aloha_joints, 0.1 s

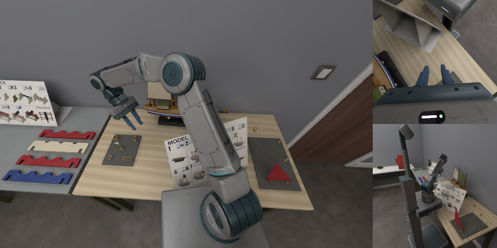R joints -16 46 42 79 -25 95 14, 439 310 282, -33 -35 -87, -72 69 -1, 30. Torso joints 595. Base. Head -7 51. Camera -1 140 800, 62 -8 -78, -13 -99 0
[-0.280, 0.808, 0.728, 1.379, -0.430, 1.653, 0.246, 0.27, 0.595, 0.000, 0.000, 0.000, -0.130, 0.889]

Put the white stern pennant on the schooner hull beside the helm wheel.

[-0.327, 0.839, 0.733, 1.365, -0.514, 1.663, 0.139, 0.27, 0.595, 0.000, 0.000, 0.000, -0.129, 0.887]
